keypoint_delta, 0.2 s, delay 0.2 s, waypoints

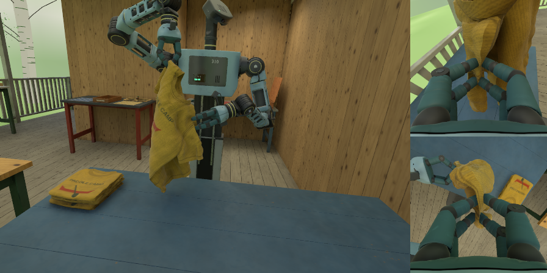R -135 -14 856, 3 99 -15, -95 -2 -31, 0, tips 17 -2 130, 19 11 131, -19 2 131, -19 -10 132. L -27 196 816, -89 32 -33, -27 21 94, 0, tips 19 9 128, 19 -7 127, -19 -8 128, -19 6 127. Base. Camera 533, 2 29 96, 100 -6 0

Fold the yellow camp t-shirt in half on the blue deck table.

R496503507503499500506498493t501530476i500455462m500459460r500544462 L527461494512536523506536522t500475484i500534473m500536471r500466472 B500500500
